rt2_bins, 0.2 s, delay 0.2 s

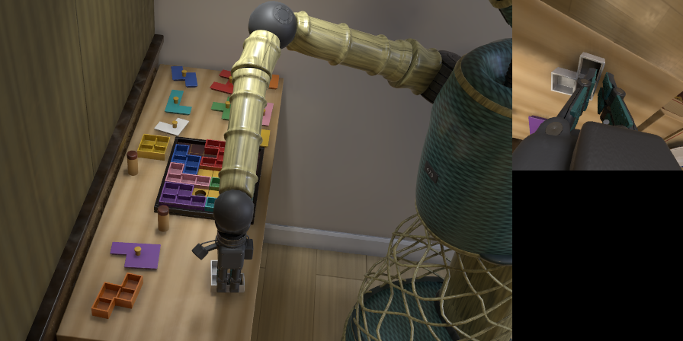R 754 117 39, 0 -1 -100, 24 97 0, 15. Camera 1086 1117 1291, -27 -71 -65, -95 29 7

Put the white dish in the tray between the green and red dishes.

0 128 128 128 128 128 128 221
